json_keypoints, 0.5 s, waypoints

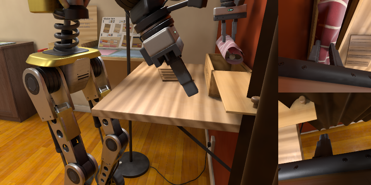R 541 -205 141, 50 16 -85, 30 -96 0, 0. L 524 325 185, 10 3 -99, -95 -29 -11, 23. Base. Camera 645 -569 271, -48 80 -35, 86 51 -1
{"right": {"points": [481.1, -223.7, 242.9, 538.5, -195.4, 141.0, 544.4, -214.5, 141.0]}, "left": {"points": [511.9, 321.4, 304.3, 503.8, 318.6, 182.7, 545.0, 331.1, 187.3]}, "base": [0.0, 0.0, 0.000]}

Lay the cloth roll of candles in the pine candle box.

{"right": {"points": [480.8, -223.8, 243.0, 538.3, -195.6, 141.0, 544.2, -214.7, 141.0]}, "left": {"points": [504.9, 321.0, 219.7, 497.0, 318.0, 98.2, 535.6, 329.5, 102.2]}, "base": [-0.2, 0.0, 0.000]}
